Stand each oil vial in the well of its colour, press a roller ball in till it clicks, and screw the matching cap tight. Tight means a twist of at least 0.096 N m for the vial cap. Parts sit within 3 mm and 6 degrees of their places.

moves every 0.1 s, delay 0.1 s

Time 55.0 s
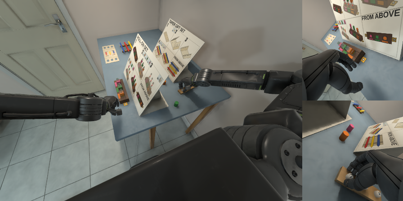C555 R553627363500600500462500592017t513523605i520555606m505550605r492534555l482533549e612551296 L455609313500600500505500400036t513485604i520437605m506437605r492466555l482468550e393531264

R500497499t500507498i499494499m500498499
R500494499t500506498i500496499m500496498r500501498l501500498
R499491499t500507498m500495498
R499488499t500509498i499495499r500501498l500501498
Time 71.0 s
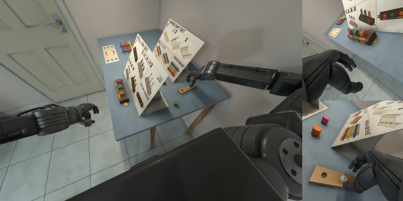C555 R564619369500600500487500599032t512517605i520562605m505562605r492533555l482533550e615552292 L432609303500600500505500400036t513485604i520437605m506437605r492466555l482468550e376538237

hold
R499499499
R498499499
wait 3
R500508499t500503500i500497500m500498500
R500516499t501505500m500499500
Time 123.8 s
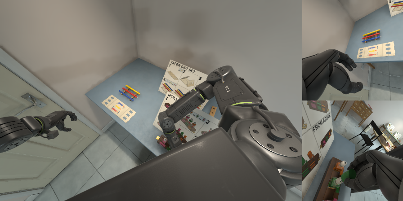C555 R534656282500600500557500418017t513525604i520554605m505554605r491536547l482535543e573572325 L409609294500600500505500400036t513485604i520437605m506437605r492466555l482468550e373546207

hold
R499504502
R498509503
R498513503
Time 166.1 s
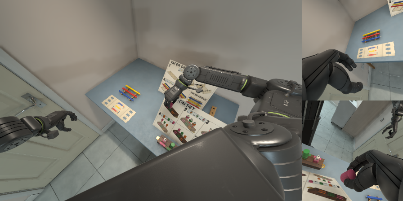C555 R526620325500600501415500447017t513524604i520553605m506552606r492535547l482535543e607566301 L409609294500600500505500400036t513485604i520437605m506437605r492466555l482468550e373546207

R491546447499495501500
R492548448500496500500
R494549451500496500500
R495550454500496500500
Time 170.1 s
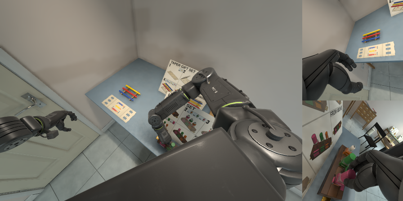C555 R522664291500600500556500417016t514524604i520553605m505552605r492536547l482535543e560576327 L409609294500600500505500400036t513485604i520437605m506437605r492466555l482468550e374546207

R501501501501573501500e560495480
R501501501500573501500
R501501501500573500500
R501501501500573500500
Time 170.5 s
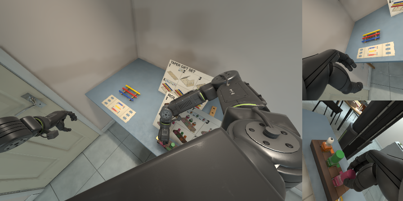C555 R522664291500600501480501402016t514523604i520553605m505551605r492536547l482535543e578574322 L409609294500600500505500400036t513485604i520437605m506437605r492466555l482468550e373546207

R501501501500573500500
R501501500500571501500t500518494m499491496
R500500499500567502500e543510454
R500500499500562502500
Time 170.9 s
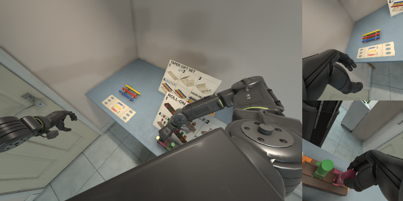C555 R522664292502600501415502447016t514524604i520553605m505551605r492536547l482535543e594573312 L409609294500600500505500400036t513485604i520437605m506437605r492466555l482468550e373546207

R501500499500559502500
R501501501501561501500
R501500501501564501500
R501500502502569501500
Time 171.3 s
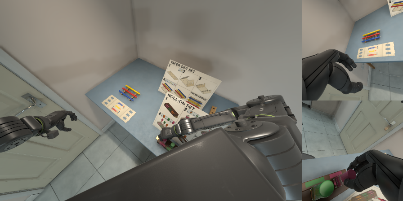C555 R521665292502600499401502511016t513524604i520553605m504551605r492536547l482535543e606579295 L408609294500600500505500400036t513485604i520437605m506437605r492466555l482468550e373546207

R501500502502572501500
R501500502503574500500e489548446
R501500502502574500500
R500500501502569500500e470555438
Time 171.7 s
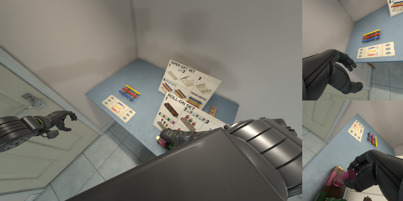C555 R521665293500600499438501578016t513524604i520553605m504551605r492536547l482535543e607591279 L408609294500600500505500400036t513485604i520437605m506437605r492466555l482468550e373546208

R499500500502563500500e459555416
R498499499501560500500e437553379
R500500499501560499500e407542357
R504501498500557499500e389524367
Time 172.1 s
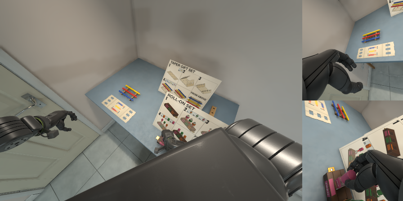C555 R520664293498600500503501600016t510523604i520552605m504552605r492536547l482535543e596608254 L408609294500600500505500400036t513485604i520437605m506437605r492466555l482468550e373546207

R505501497500542497500e411508412
Re447500456
hold
hold
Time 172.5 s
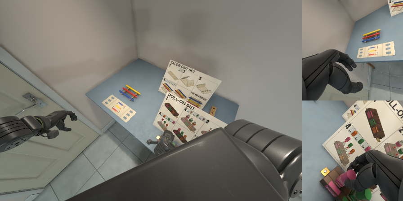C555 R522664293500600500545500589016t511523604i520552605m504552605r492536547l482535543e569614222 L409609294500600500505500400036t513485604i520437605m506437605r492466555l482468550e374546208

hold
hold
hold
hold
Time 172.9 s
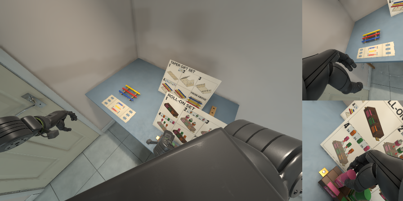C555 R522665293500600500546500589016t512524604i520553605m504552605r492536547l482535543e566614220 L408609294500600500505500400036t513485604i520437605m506437605r492466555l482468550e373546208

hold
hold
R502500499t502509498i499496499m501496499e497499496
R503500499500501500500t500501500i500500501m500499500e494498493
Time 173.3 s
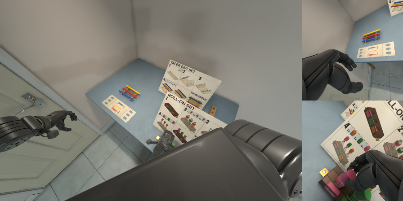C555 R522664293500600500546500589016t512524604i520553605m504552605r492536547l482535543e567614220 L409609294500600500505500400036t513485604i520437605m506437605r492466555l482468550e373546208

R503500498t500499500i500501500m500501500e493497490
R503501498500496500500t500499500i500501500m499502500e498495492
R502501498500477500500t500498499i500502499m500502499e528492503
R502500499500455500500t500498500i500503500m500503500
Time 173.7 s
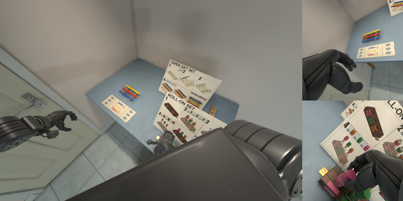C555 R522665292501600500545500589020t512521604i520554606m504554606r492536547l482535543e565613218 L409609294500600500505500400036t513485604i520437605m506437605r492466555l482468550e373546208

R502500500500438501500t500494500i500507500m500508500r500499503l500500502
R502499500500430501500t500496500m501507500l500499503e595474567
R501499500500428501500r500498506l500499505
R500499499499427501500t501500500
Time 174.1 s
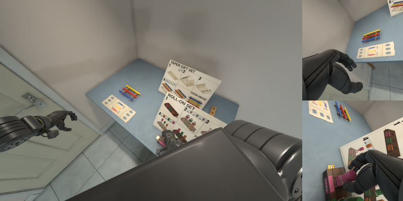C555 R522665293501600500481500598031t512517604i520561606m504561605r492535550l482534545e587608228 L409609294500600500505500400036t513485604i520437605m506437605r492466555l482468550e373546208

R500499499499427501500r500500503
R501499499499427501500r500500502l500500501
R503500499499428500500r500500502l500500501
R505499500499428500500
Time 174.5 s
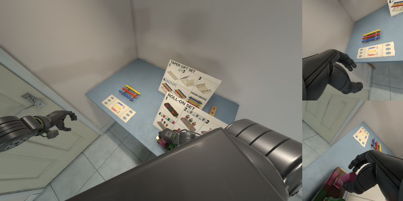C555 R521665292500600501415500552032t513517604i520562606m505562605r492534554l481534548e608596260 L408609294500600500505500400036t513485604i520437605m506437605r492466555l482468550e373546207

R506499502499430500500
R506499503499432500500l501499501
R504498503499431501500
R502497500498429501500
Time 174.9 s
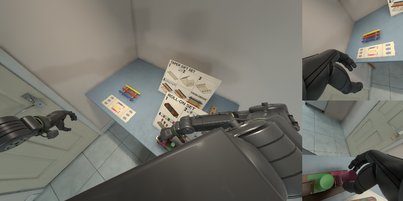C555 R522665292502600502403502476032t513517604i520562606m505562605r492534555l482533550e607583290 L409609294500600500505500400036t513485604i520437605m506437605r492466555l482468550e373546207

R500497499498427501500
R499497498498427501500
R499498499498427500500e454518532
R499498498498427500500e448511538
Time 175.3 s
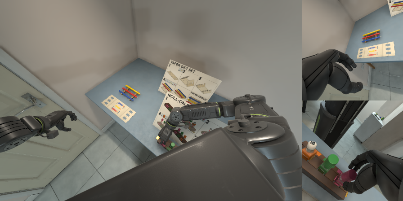C555 R522665292500600502450501414032t513517604i520562606m505562605r492534555l482533550e598585301 L409609294500600500505500400036t513485604i520437605m506437605r492466555l482468550e373546207

R500498499499427499500e440498546
R500498500500426499500e433487550
R501498501500426499500e425476551
R502499502500429499500e420469546
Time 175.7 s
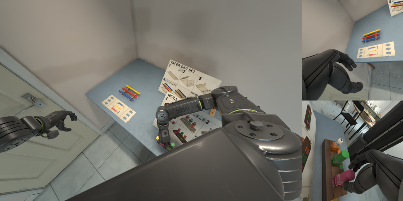C555 R522665291498600500529501404032t513517604i520562606m505562605r492534555l482533550e580587314 L409609294500600500505500400036t513485604i520437605m506437605r492466555l482468550e373546207

R504499502501448498500e436473532
R504499502501470498500
hold
R503499501500496499500
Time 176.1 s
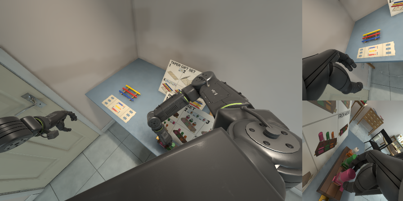C555 R523665291499600500575501433032t513517604i520562606m505562605r492534555l482533550e560579326 L409609294500600500505500400036t513485604i520437605m506437605r492466555l482468550e374546207

hold
hold
hold
hold
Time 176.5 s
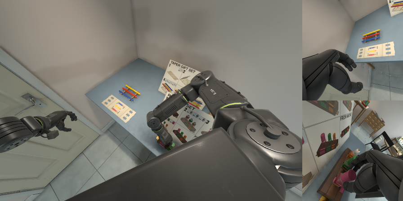C555 R522665292500600500576500435032t513517604i520562606m505562605r492534555l482533550e558579326 L409609294500600500505500400036t513485604i520437605m506437605r492466555l482468550e373546207

Rt500502500i500497500m500498500
R501500498t500507500i500491500m500492500e495497502
Rt500511500i500487500m500488500e493494504
Rt500511500i500494500m500490500
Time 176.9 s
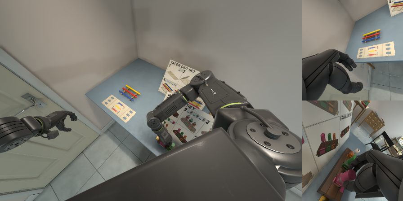C555 R523665291500600500576500435023t513521604i520556606m505557605r492534555l482533550e558578326 L409609294500600500505500400036t513485604i520437605m506437605r492466555l482468550e373546207

Rt500501500
R501500500500504500500t500506498i499495498m500498498
R501500500500523500500t501513496i498491497m500495497r500500498l500500498e516498498
R500500499500545500500t501514496i498492498
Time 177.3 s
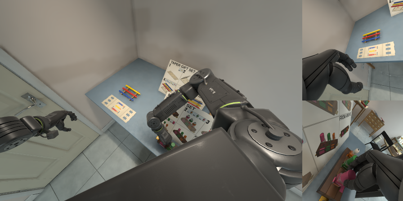C555 R523664291500600500574500433018t513522605i521553606m505553605r492534555l482533550e557577327 L409609294500600500505500400036t513485604i520437605m506437605r492466555l482468550e374546207

R500500499500562500500r500500497l501500498
R501500499500569500500t502514496l501501498
R502500500500572500500t503516495i499491497m500493497r500500498
R502500500500573501500t504517494r500500498l500500498
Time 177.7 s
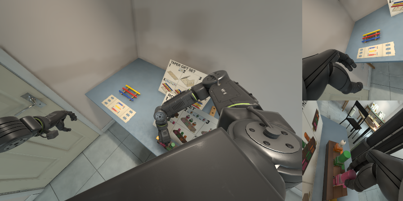C555 R522664291500600500518500402017t511523604i520552606m505553605r492534552l483533547e570576324 L409609294500600500505500400036t513485604i520437605m506437605r492466555l482468550e373546206

R501500500500573501500i498490497r500500498l500500498
R501500500501573501500r500500498
R501500501501572500500m500492497r500500498l500500498e544491470
R500500500500570501500
